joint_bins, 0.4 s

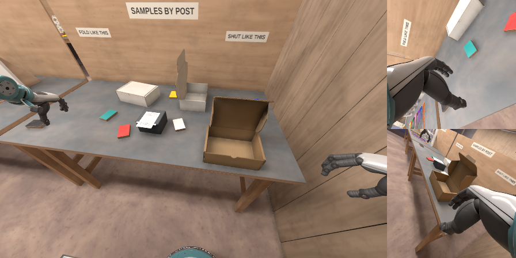R joints 7 48 36 120 95 -95 -24, 388 -363 924, 0 26 -97, 71 68 18, 52, tips 15 13 124, 21 80 125, 4 80 125. L joints 53 77 -29 75 61 -62 -7, 534 658 923, -3 34 -94, -100 -10 0, 78, tips 15 0 124, 21 -94 125, 4 -94 125. Torso joints 218. Base. Head 8 45. Camera 187 9 1274, 70 10 -71, 14 -99 0

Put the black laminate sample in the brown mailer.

128 128 128 127 128 128 127 139 128 128 128 128 128 128 128 128 128 128 128 128 129 128 128 129 209 128 128 128 128 128 128 128 128 128 128 139 180 128 128 128
